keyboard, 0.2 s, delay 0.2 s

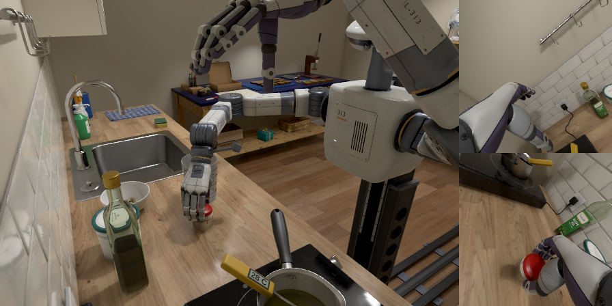R -87 501 695, 0 100 0, -18 0 -98, 59, tips 15 10 124, 21 84 126, 4 83 126, -13 85 122, -26 83 111. L 8 68 412, -30 94 -15, 85 34 41, 96, tips 15 12 123, 21 -106 124, 4 -106 125, -13 -107 122, -28 -104 102. Base. Camera 554, -1 42 91, 100 2 0

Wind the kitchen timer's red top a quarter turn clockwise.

R> x16 thumb 0 6 0 index 0 1 0 middle 1 -3 -1 ring 0 -3 0
